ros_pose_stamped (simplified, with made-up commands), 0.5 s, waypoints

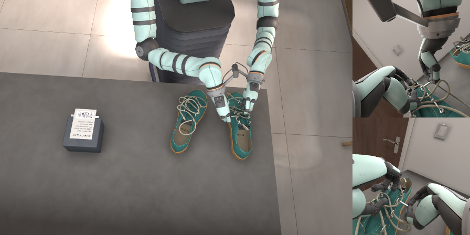R 589 -16 79, 20 43 -88, 96 -24 10, 0, tips 14 32 91, 16 43 93, 5 38 53. L 586 30 100, 52 -33 -79, -75 26 -61, 7, tips 14 -25 91, 15 -54 92, 5 -36 62. Base. Camera 917 -356 1014, -36 14 -92, 23 97 6
right_pose: {position: {x: 0.5886, y: -0.0164, z: 0.0787}, orientation: {x: -0.757, y: -0.606, z: -0.221, w: 0.110}}
right_gripper: {position: 0.0000}
right_thumb: {thumb_x: 0.0144, thumb_y: 0.0321, thumb_z: 0.0906}
right_index: {index_x: 0.0159, index_y: 0.0434, index_z: 0.0927}
right_middle: {middle_x: 0.0052, middle_y: 0.0376, middle_z: 0.0533}
left_pose: {position: {x: 0.5858, y: 0.0297, z: 0.1000}, orientation: {x: -0.529, y: 0.783, z: -0.300, w: 0.130}}
left_gripper: {position: 0.0070}
left_thumb: {thumb_x: 0.0145, thumb_y: -0.0254, thumb_z: 0.0907}
left_index: {index_x: 0.0148, index_y: -0.0536, index_z: 0.0916}
left_middle: {middle_x: 0.0053, middle_y: -0.0364, middle_z: 0.0622}
base: {forward: 0.0000, left: 0.0000, turn_left: 0.000}

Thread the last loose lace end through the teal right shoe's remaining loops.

right_pose: {position: {x: 0.5907, y: -0.0143, z: 0.0771}, orientation: {x: -0.757, y: -0.606, z: -0.221, w: 0.110}}
right_gripper: {position: 0.0006}
right_thumb: {thumb_x: 0.0153, thumb_y: 0.0351, thumb_z: 0.0886}
right_index: {index_x: 0.0168, index_y: 0.0394, index_z: 0.0898}
right_middle: {middle_x: 0.0052, middle_y: 0.0366, middle_z: 0.0563}
left_pose: {position: {x: 0.5859, y: 0.0296, z: 0.1000}, orientation: {x: -0.529, y: 0.783, z: -0.300, w: 0.130}}
left_gripper: {position: 0.0075}
left_thumb: {thumb_x: 0.0145, thumb_y: -0.0255, thumb_z: 0.0907}
left_index: {index_x: 0.0143, index_y: -0.0534, index_z: 0.0921}
left_middle: {middle_x: 0.0053, middle_y: -0.0365, middle_z: 0.0623}
